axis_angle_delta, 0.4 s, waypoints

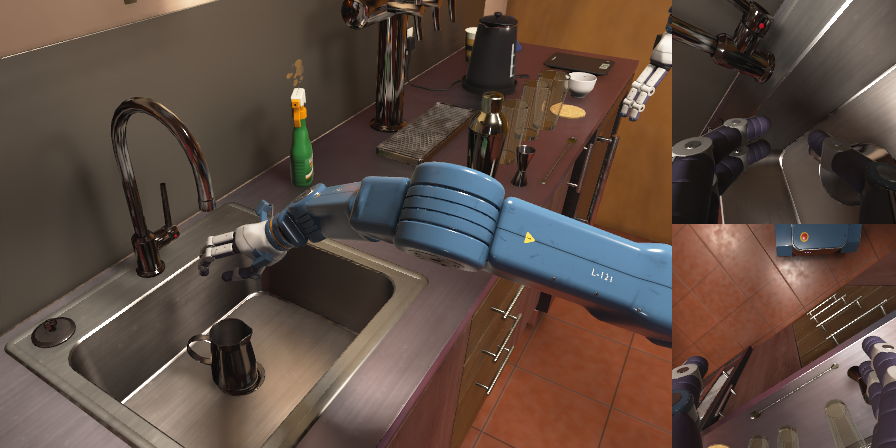R 547 -225 1132, 0 0 -100, 0 100 0, 126, tips 0 -75 146, 12 74 147, -12 74 147. L 596 694 963, 46 65 -60, 1 -68 -73, 31, tips 0 29 146, 12 -19 147, -12 -19 147. Camera -187 785 1566, 77 -31 -56, -38 -92 -1

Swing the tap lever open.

right position: 0.0 0.0 0.0
left position: 3.6 -0.5 3.8; rotation: 0.67 0.48 -0.56 32.9; gripper: 1.1; thumb: 0.0 -1.0 -0.1; index: 0.0 0.9 -0.1; middle: 0.0 0.8 -0.1
